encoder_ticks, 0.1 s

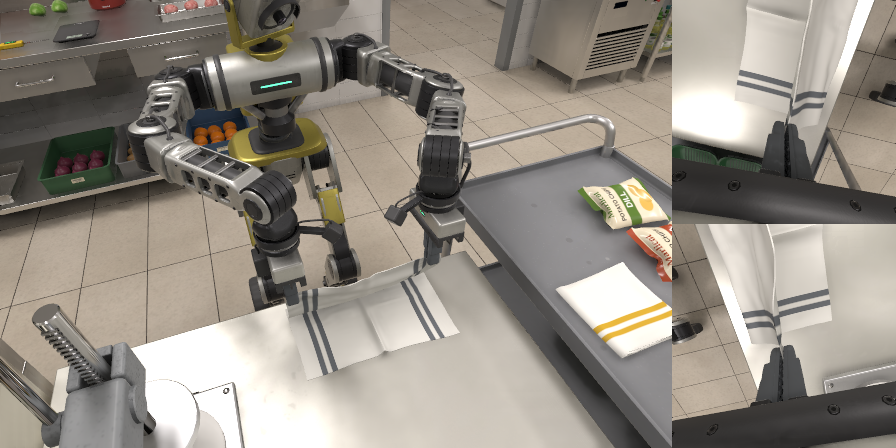R joints 98 10 -95 47 -84 89 -54, 601 -99 915, 7 1 -100, 100 0 7, 2. L joints 90 19 -75 52 79 -98 -58, 603 163 916, 7 -1 -100, -100 0 -7, 3. Torso joints 314. Camera 1062 -130 1498, -71 18 -68, 30 95 -6
3161,2167,968,2585,1093,3064,1437,2,3069,2259,1189,2636,2946,937,1385,3,314

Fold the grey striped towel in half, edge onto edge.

3137,2149,955,2547,1051,2986,1419,0,3049,2238,1182,2592,2902,1020,1360,0,314
